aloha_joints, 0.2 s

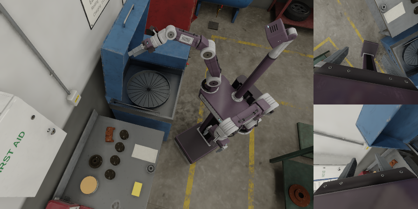R joints 38 17 58 22 48 33, 552 -479 1681, 82 -29 -50, -58 -36 -73, 62. L joints 0 8 85 0 86 0, 389 187 1487, 0 0 -100, 0 -100 0, 110. Torso joints 988. Camera 843 255 2526, -25 -38 -89, -86 51 3
[-0.001, 0.148, 1.490, -0.001, 1.504, 0.001, 1.00, 0.661, 0.301, 1.017, 0.377, 0.838, 0.580, 0.56, 0.988]

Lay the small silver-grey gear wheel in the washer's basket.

[0.000, 0.148, 1.490, 0.000, 1.505, 0.000, 1.00, 0.565, 0.318, 1.045, 0.359, 0.843, 0.508, 0.71, 0.988]
